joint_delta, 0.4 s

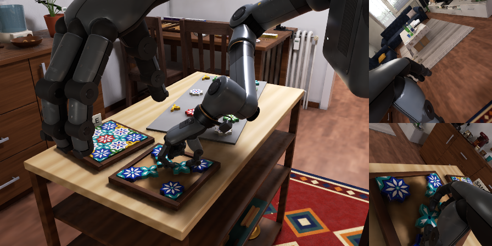R joints 53 43 -97 115 7 -70 100, 455 -2 806, 3 0 -100, 99 16 3, 15, tips 17 24 108, 26 67 110, 6 45 63, -14 43 56. L joints 68 123 -56 119 -98 85 -102, 429 443 1162, 0 1 -100, -49 -87 0, 96, tips 17 13 122, 29 -106 123, 6 -107 125, -18 -107 121. Torso joints 682. Base. Camera 315 716 1285, 16 -89 -44, -99 -17 -1

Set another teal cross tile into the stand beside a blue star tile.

R491516496510489505501485t501505498i499492496m500500500r500500500 L500500499500500499500500 B500500500
